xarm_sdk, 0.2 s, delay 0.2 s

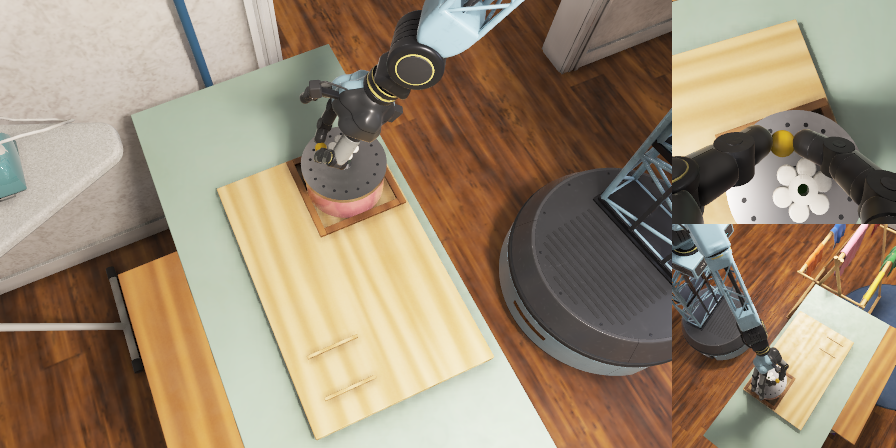R 737 -377 204, 45 -28 -85, -50 -87 2, 14, tips 0 -21 175, 30 95 177, 0 17 177, -30 105 172. Camera 990 136 1076, -20 -38 -90, -85 52 -3
arm.set_servo_cartesian([737.2, -377.2, 204.5, 178.8, -32.2, -29.3])
arm.set_gripper_position(81)
arm.move_thumb(0.0, -21.0, 175.4)
arm.move_index(30.3, 94.7, 176.6)
arm.move_middle(0.0, 16.8, 177.3)
arm.move_ring(-30.3, 105.0, 171.9)

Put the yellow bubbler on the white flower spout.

arm.set_servo_cartesian([691.6, -376.5, 197.0, 178.8, -31.7, -29.3])
arm.set_gripper_position(1)
arm.move_thumb(0.0, -12.9, 172.7)
arm.move_index(30.3, 94.6, 176.7)
arm.move_middle(0.0, 4.4, 172.3)
arm.move_ring(-30.3, 97.7, 175.1)
